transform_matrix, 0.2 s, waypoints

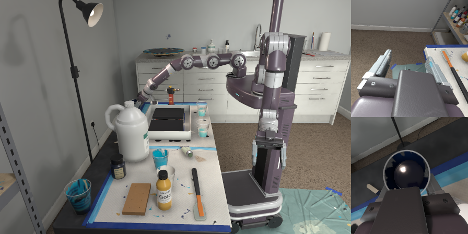R 728 -330 40, 53 -27 -80, -46 -89 0, 64. L 254 615 150, 37 80 -47, 91 -42 0, 86. Base. Camera 682 1255 648, -13 -90 -41, -99 15 -2
right matrix: 0.712 -0.464 0.527 0.728 -0.376 -0.886 -0.272 -0.330 0.593 -0.004 -0.805 0.040; gripper: 0.064
left matrix: 0.201 0.906 0.374 0.254 0.422 -0.424 0.801 0.615 0.884 -0.004 -0.467 0.150; gripper: 0.086
base: 0.000 0.000 0.000

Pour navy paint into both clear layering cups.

right matrix: 0.697 -0.487 0.526 0.719 -0.396 -0.873 -0.283 -0.326 0.597 -0.011 -0.802 0.071; gripper: 0.063
left matrix: 0.201 0.906 0.374 0.254 0.422 -0.424 0.801 0.615 0.884 -0.003 -0.467 0.150
